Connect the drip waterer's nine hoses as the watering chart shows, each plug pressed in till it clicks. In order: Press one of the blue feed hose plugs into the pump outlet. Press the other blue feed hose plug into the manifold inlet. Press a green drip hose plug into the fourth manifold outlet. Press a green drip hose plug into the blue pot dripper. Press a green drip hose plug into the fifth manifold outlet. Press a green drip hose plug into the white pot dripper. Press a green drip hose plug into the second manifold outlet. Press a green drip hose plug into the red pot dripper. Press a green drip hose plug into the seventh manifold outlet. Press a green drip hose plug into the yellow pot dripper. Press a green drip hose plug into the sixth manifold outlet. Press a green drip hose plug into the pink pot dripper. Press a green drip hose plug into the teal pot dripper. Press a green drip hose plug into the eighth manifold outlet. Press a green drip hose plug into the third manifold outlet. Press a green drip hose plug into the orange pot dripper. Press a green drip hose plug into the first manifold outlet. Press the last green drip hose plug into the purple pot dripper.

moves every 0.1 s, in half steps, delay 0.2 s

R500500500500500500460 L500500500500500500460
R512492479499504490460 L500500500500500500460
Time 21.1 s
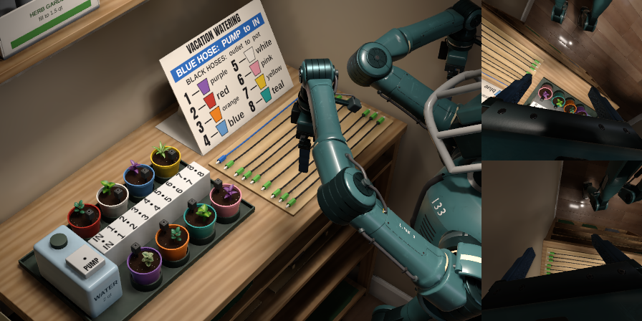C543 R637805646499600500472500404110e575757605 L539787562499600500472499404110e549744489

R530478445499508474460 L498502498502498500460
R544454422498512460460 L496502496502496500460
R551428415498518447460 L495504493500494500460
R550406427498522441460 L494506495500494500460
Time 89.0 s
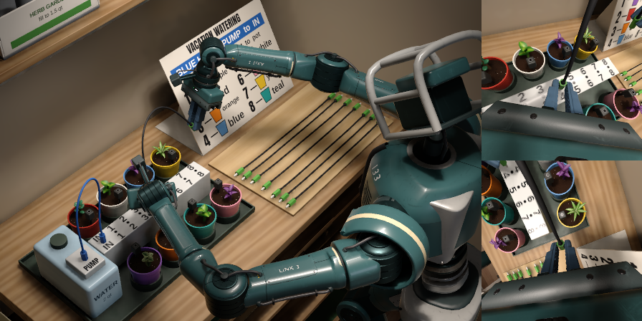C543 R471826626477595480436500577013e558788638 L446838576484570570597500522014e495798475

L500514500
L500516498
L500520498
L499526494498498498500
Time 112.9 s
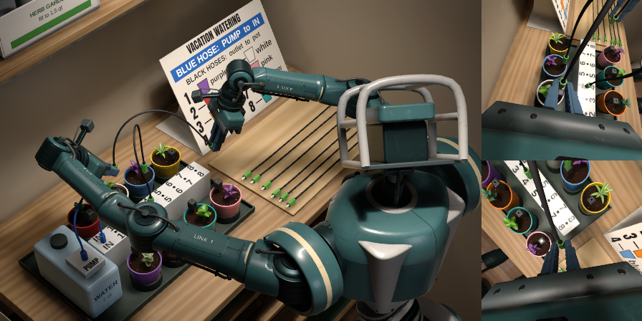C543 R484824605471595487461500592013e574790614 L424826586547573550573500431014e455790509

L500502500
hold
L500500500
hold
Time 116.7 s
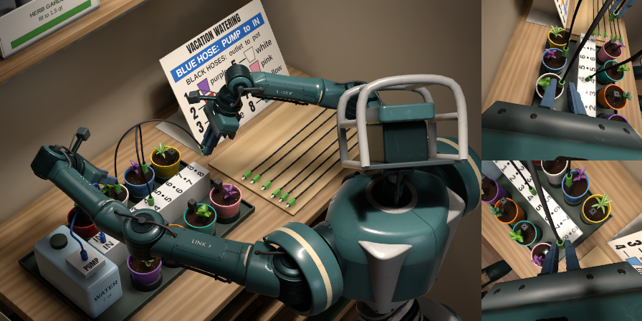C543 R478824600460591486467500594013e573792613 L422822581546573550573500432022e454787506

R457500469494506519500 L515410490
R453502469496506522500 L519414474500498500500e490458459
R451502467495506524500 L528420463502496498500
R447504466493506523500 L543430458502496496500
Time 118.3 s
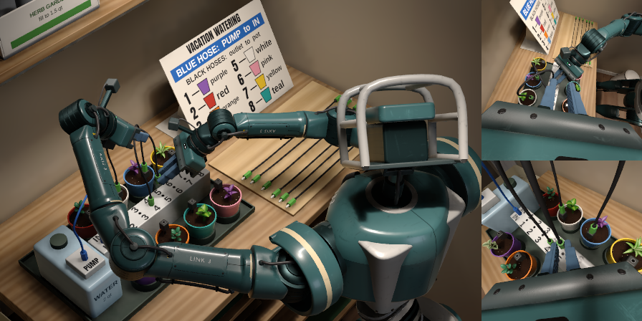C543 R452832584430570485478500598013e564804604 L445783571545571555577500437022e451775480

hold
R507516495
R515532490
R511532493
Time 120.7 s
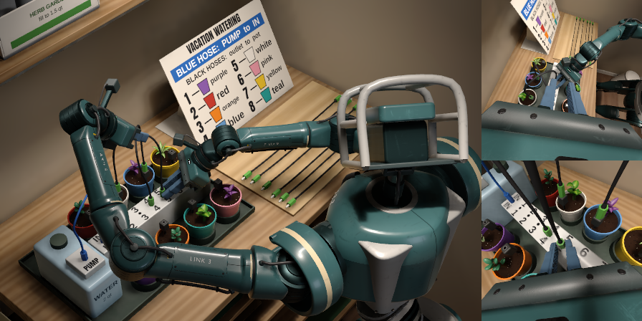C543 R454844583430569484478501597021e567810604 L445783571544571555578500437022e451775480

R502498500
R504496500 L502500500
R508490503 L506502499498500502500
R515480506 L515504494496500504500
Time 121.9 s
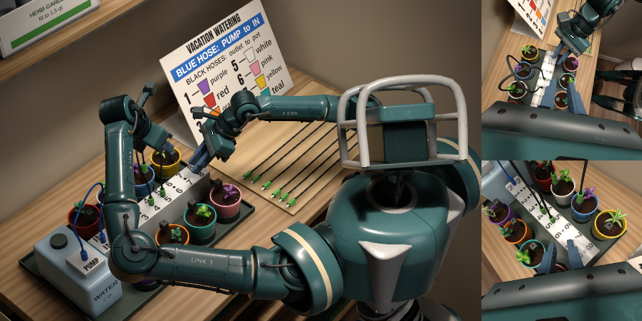C543 R478830597449584483469500595021e579799616 L463791569530587539579500438022e452772478

R571514554509486469500 L533538508482500514500
R569514554511484471500 L529538507482498514500
R559512548511486475500 L525534507485498512500
R548510541508488479500 L519526506489500509500
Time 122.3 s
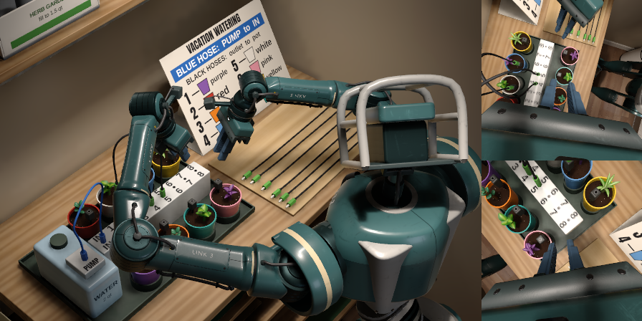C543 R492832608468594486459500591021e584795619 L469799570522593528579500439022e452770484

R531506525505492486500 L512518503491500505500
R513502511503496494500
hold
hold
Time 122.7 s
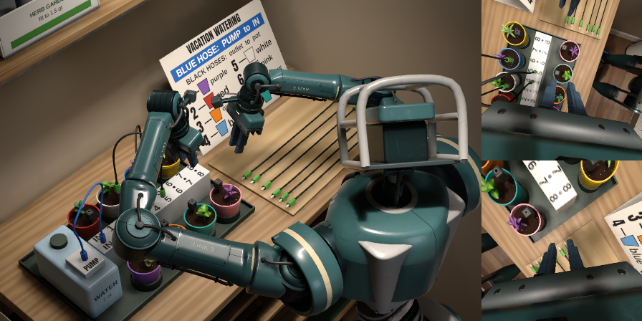C543 R499833614479597488454500589021e585793620 L472803571517596522579500439022e453769487

B500499500
L500500502 B501496497
B503489493
B506481488
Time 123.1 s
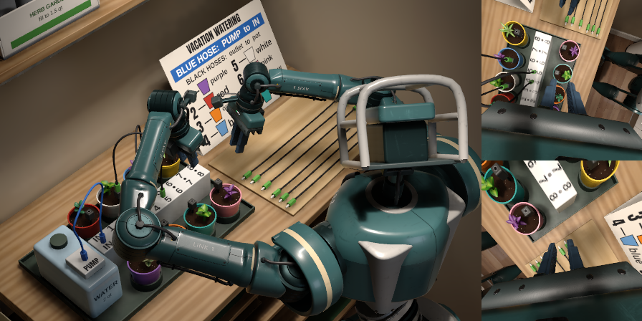C543 R499833615479597489454500589021e586793621 L472803572517596522579500439022e453769488

R502502502500500500500 B508475484
B509471481
R500500500 B509469480
B509468479
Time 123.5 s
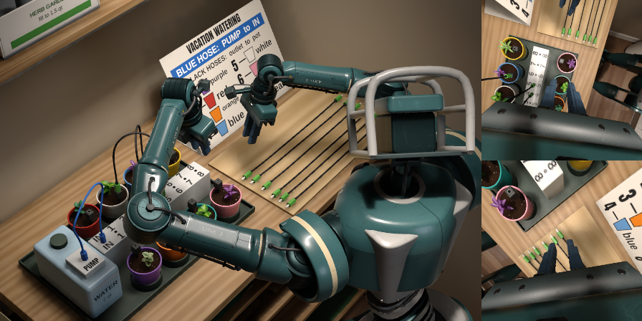C543 R511833627478597490458500591021e597793629 L482803586518596521576500435022e459769503

B509470480
B508474483
B506480487
B503487492
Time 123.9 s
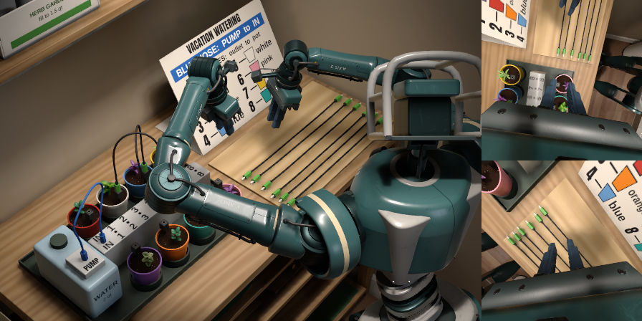C543 R527833642478597491463500593021e613793639 L495803603519596520572500431022e467769521

hold
hold
hold
hold
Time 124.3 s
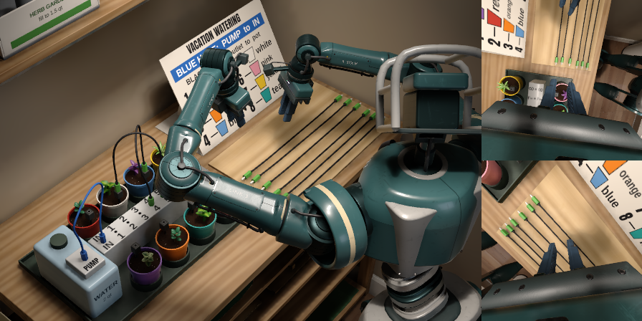C543 R531833645478597491465500594021e617793641 L498803606520596520571500430022e470769525

hold
hold
hold
R516508516503496492500 L503520506495500506500
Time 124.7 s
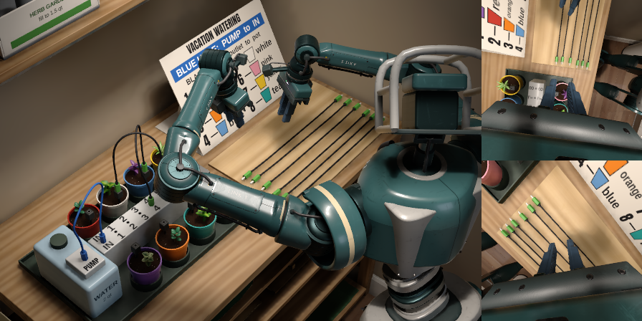C543 R531833645478597491465500594021e617793641 L499803606520596520571500430022e469769525

R535518534506490485500 L506540515489498513500
R549526549510484479500 L510558521482496516500
R556528560513482475500 L510566523478496520500
R560528565513482473500 L510570523478496522500
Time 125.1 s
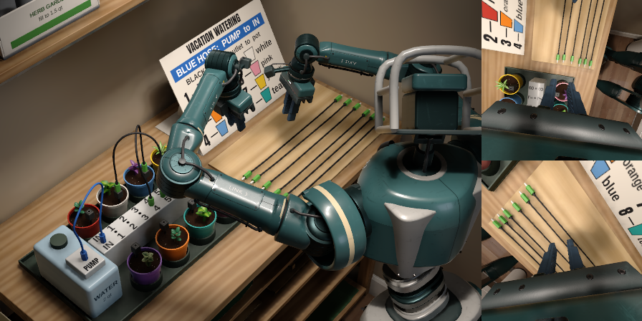C543 R537837652488599495458500591021e618792641 L500810609512598513572500431022e471769532

R559528567515480473500 L512570523478496522500
R559526569515480473500 L512568523478498522500
R557526570517482474500 L512564523478498522500
R555524572519482476500 L513564526478496522500
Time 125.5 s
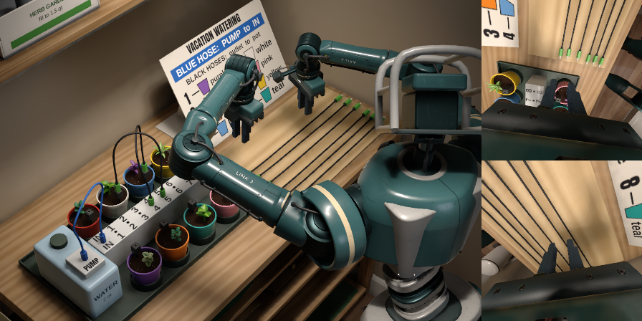C543 R550843667508600505445500584021e618791641 L502826614496600495574500433022e478771547

R553522572519480476500 L514564524478496522500
R553522574519480476500 L514560524478496520500e557520570
R549522572520482478500 L514558524478496520500
R543518565518484482500 L512552521480498518500
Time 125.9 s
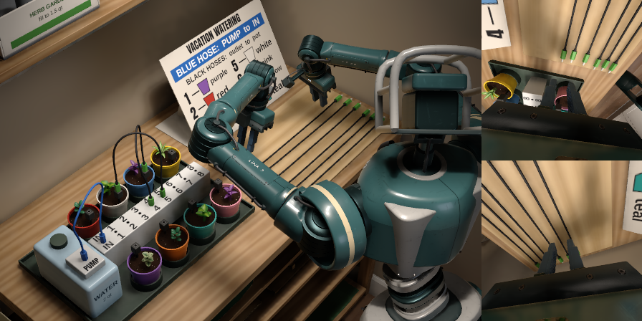C543 R562848683524595521433500574021e618791641 L505840619480595477576500435022e489775563

R536516556516484484500 L512544519482498516500
R527512545515488488500 L508534515487498513500
R521508534511490491500 L509526511489500509500
R513506526507494493500 L505518507493500507500
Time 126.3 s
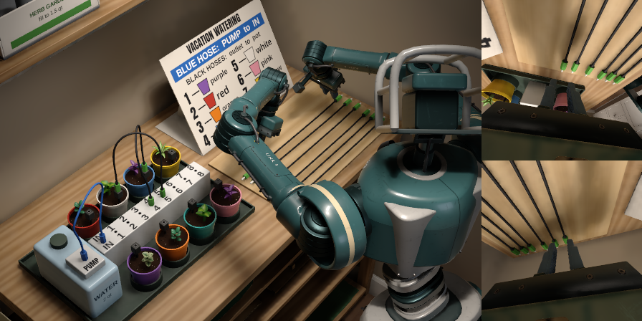C543 R570852696532588536425500566021e619793641 L507849624470588463577500437022e501782575

R508504517507496495500 L504512504495500506500
R503502506 L502508502
R502500502 L502504502
R502500502
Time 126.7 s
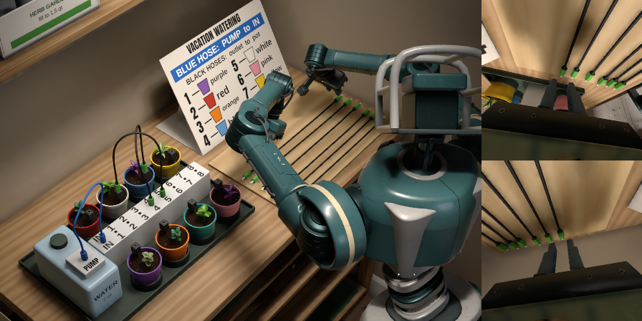C543 R572853700534585541423500564021e619793641 L508852625467585459577500437022e506786578

hold
hold
hold
R496512496 L503512506
R493526491 L509524513
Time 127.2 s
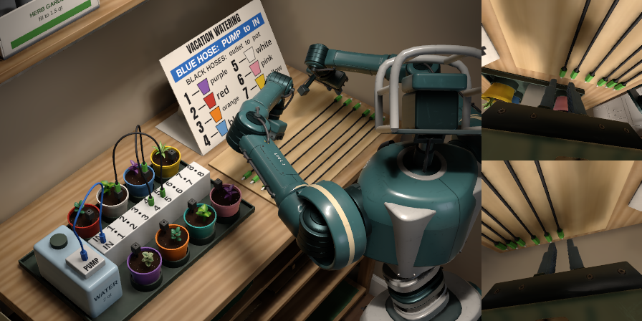C543 R572853700533585541423500564021e619793641 L508853625467585459577500437022e506786578

R491532489500502500500 L512530517498502500500
R491530489 L512530515
R495528493500502500500 L507528509
R500526498 L502526504
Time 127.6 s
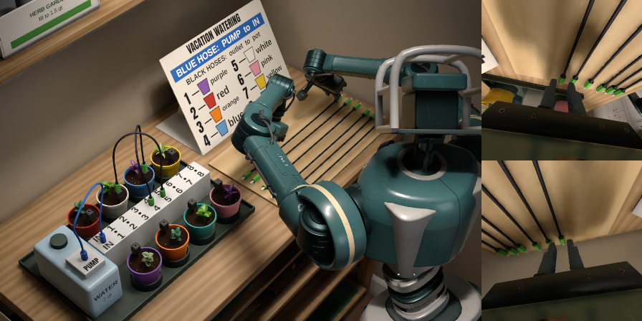C543 R570858698534585540423500564021e617796640 L510858628467585459577499436022e512791581

R498520502 L498522502
R496514504 L496514504
R493506505 L489506507
R491502507 L487502511
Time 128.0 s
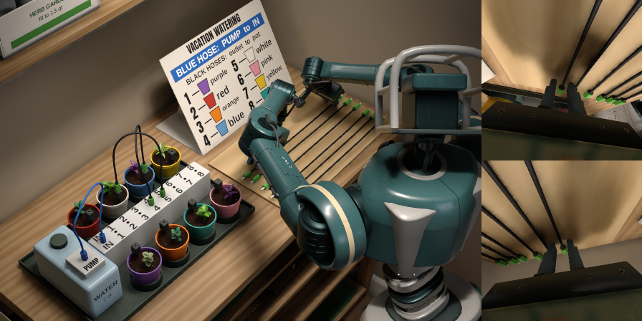C543 R570863698534585540424500565021e615799639 L510863629466585459577499436022e514794581

R491500507 L489500509
hold
R504498496 L504500496
R509498491 L511498491
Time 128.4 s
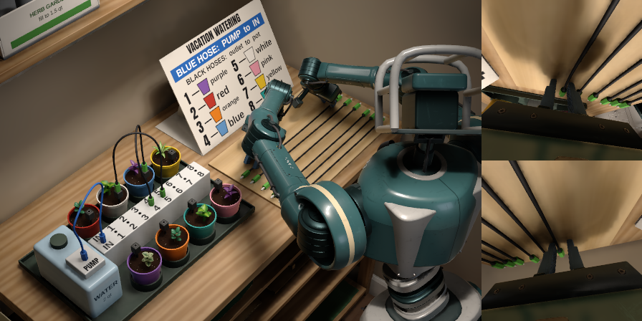C543 R568864699534585540424500565021e612800638 L508863631466585459577499436022e515795582

R511498493 L509498493
hold
hold
hold
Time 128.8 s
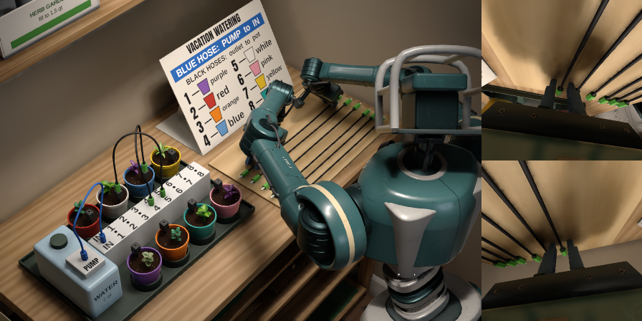C543 R570864698534585540424500565021e615799640 L509863629466585459577500436022e514794581

R504500502502500498500 L500500496498502502500
R508500505505500494500 L497500490495502506500
R513500511509500491500 L492500483493502509500
R516500518513500489500 L484500480489504511500
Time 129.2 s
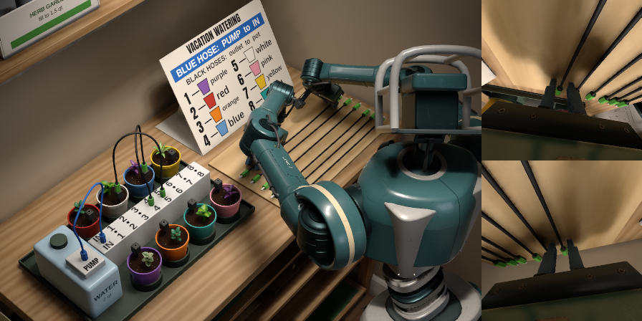C543 R571864698536584542424500565021e615799639 L509863628464584458576500435022e514794582

R518500520513500489500 L480500478487504511500
R518500520513502489500 L484500478487502511500
R512498515511502491500 L488500485489502509500
R507498509507500495500 L491500491493502507500
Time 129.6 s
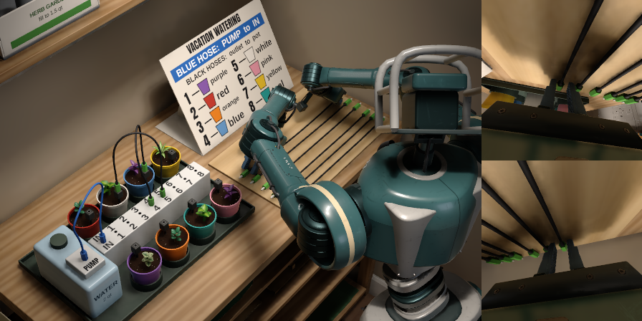C543 R575864703542576549424500565021e614800639 L506863624457576452575500434022e514795582

R504500504502500496500
R502500500
hold
hold
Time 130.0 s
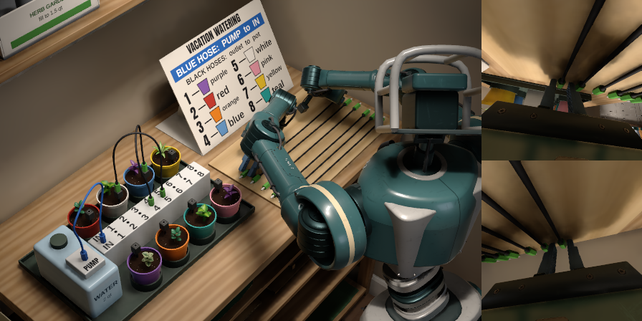C543 R575864704545573551425500566021e613800638 L505863622454573450574501433022e515796582

R500500502500500500478 L500500500500500500478
hold
hold
hold
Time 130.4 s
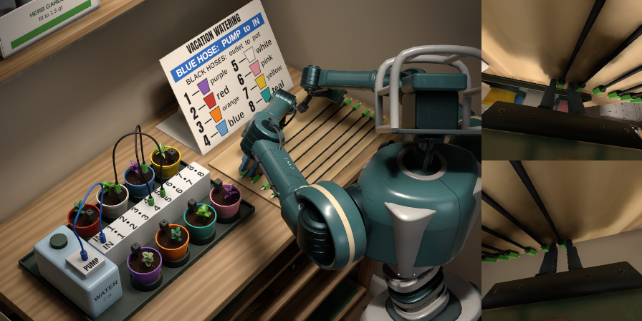C543 R575863704545573551425500566014e613800638 L505863622454573450574501433022e515796582

hold
hold
hold
hold
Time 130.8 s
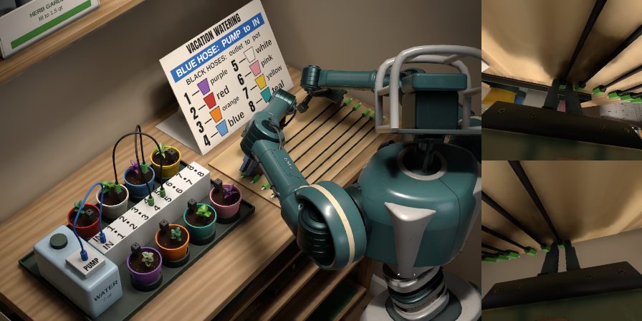C543 R575863704545573551425500566013e613800638 L505863622454573450574501433014e515796582

R500498498 L500498500
R498488496498500502500 L500486500500500498500
R497476494495500506500 L500470502505500494500
R494462485493504509500 L500450500511500489500
R489454471489506511500 L496434500516500486500
R483452456484510514500 L490416495520498480500
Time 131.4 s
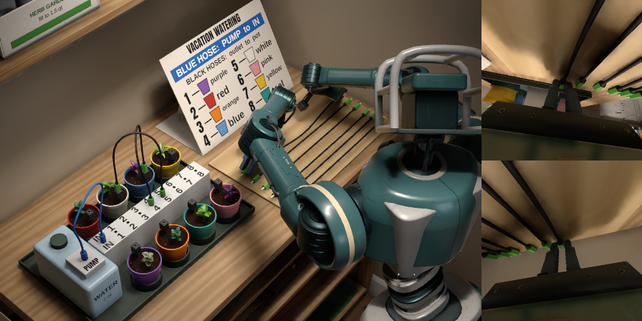C543 R575860703543575550425500566013e615797640 L505858623456576452574500433014e510790580

R478456443482514516500 L487406491525498476500
R477460435482516516500 L483402488527498475500
R475464433484516516500 L483404488527498475500
R475466435484518518500 L483402490527498475500
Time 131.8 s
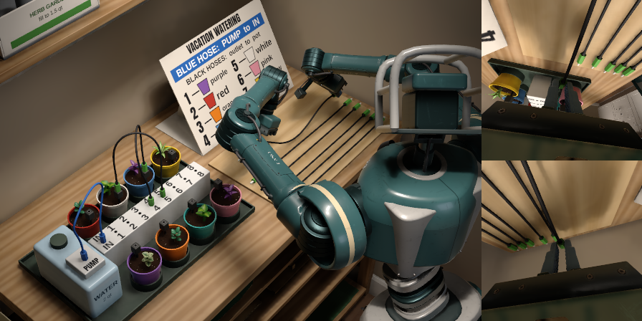C543 R571850692538585537430500572013e619791641 L502840621469589466574500433014e494775568

R474466437484520518500 L483400490527498475500e455454433
R472464439486520519500 L483398492527498475500
R472464441488520519500 L485398490527498475500
R474464445488522519500 L485396490527498475500
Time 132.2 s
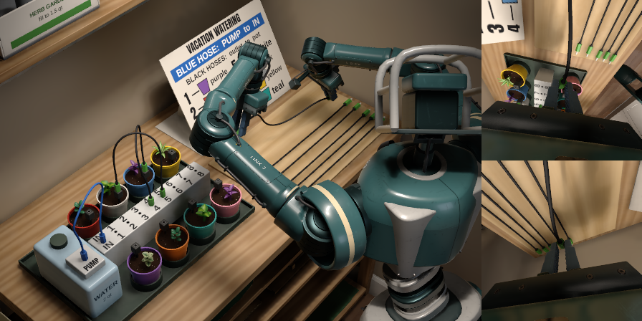C543 R565842678530593522441500581013e621788642 L499818619487598486575500434014e484765553

R473464447488524517500 L485398492527498477500
R477470455490522515500 L489412493522498480500
R481478466495518512500e506480499 L490434495518498486500
R490488481497510508500e502480500 L494464497509498493500
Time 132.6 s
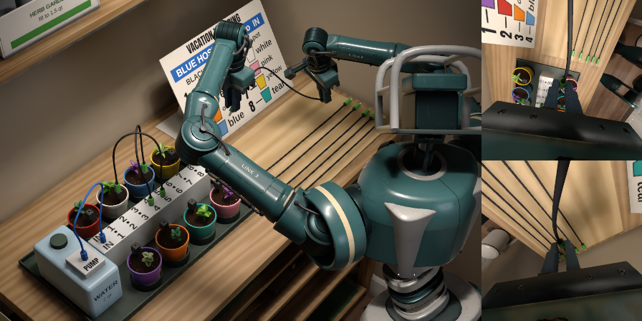C543 R560834665520598510455500590013e623786642 L495795617506600507576500435014e479761542

hold
hold
L500502502500500500500
hold
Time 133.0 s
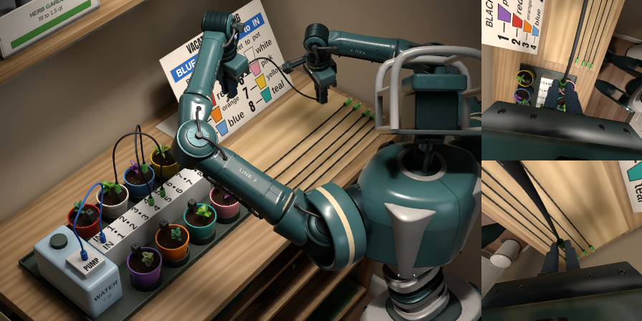C543 R558831662516599507461500592013e623783642 L495789616510599512577500436014e478760540

L500500500
hold
B499503501
B498508503
B496513506
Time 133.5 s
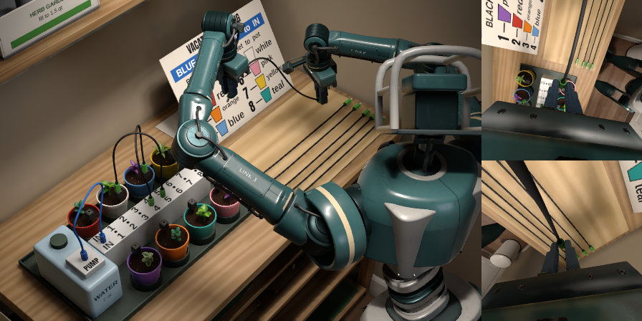C543 R558831662516599507461500592013e623783642 L495789616510599512577500436014e478760540

B495518509
B493523511
B492527512
B491530513
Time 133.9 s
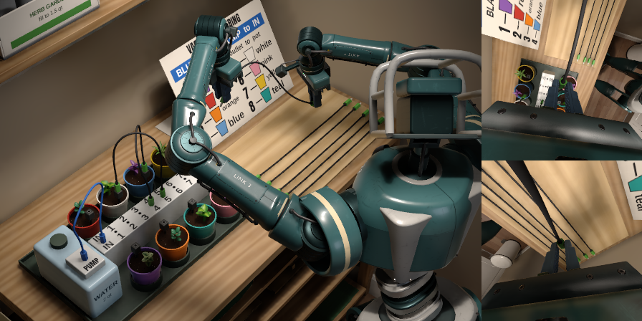C543 R551831656515599507459500591013e615783637 L488789609510599513578500438014e472760531

B490533514
B490535516
B490535516
B490535516
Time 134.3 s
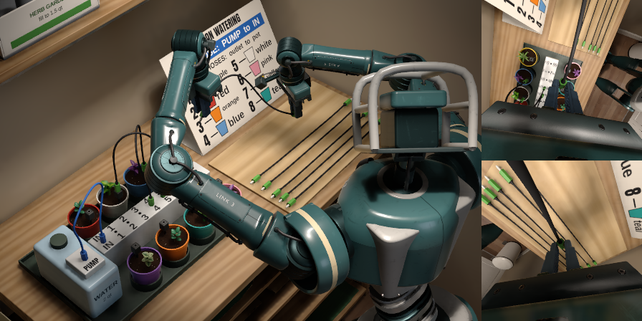C543 R535831644515599508455500590013e600783626 L475789594510599513581500441014e462760514

B489535516
B490533515
B491531514
B492528513
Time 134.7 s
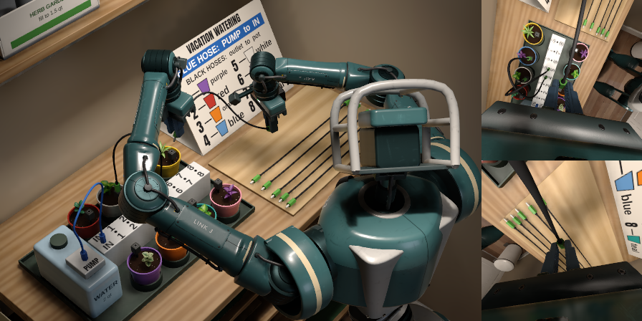C543 R519831628515599509451500587013e584783614 L461789576509599514584500445014e452760496

B493524511
B494519509
B496514506
B497509504
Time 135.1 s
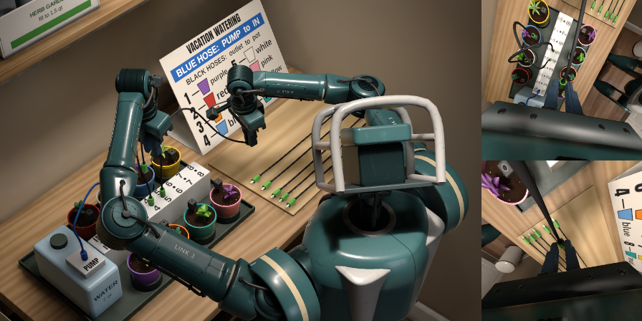C543 R506831616515598509448500585013e573783606 L450789561509599514586500448014e445760483

B499505502
hold
hold
hold
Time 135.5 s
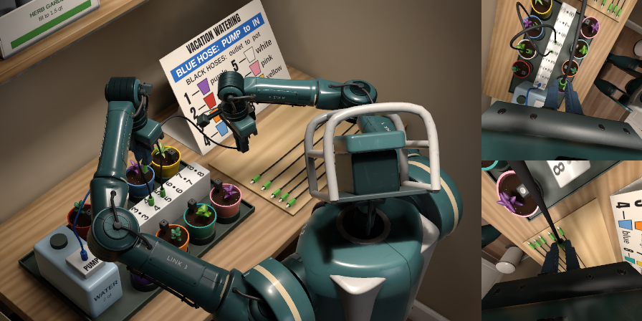C543 R503831612514599510447500585013e571783604 L448789557508599514586500449014e444760479

hold
hold
hold
R490498483498506504500 L475504507506502497500
R480496464495512508500 L446510516513506493500
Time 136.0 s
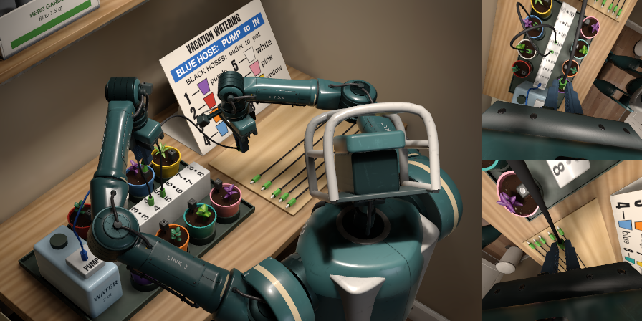C543 R503831613514599509447500585013e571783604 L448789557508599514586500449014e444760480

R471494449493516511500 L423514524517508488500
R468492440493520513500 L410516531522508486500
R467490436492524515500 L408522536524508486500
R467490436492524515500 L408528536526506485500
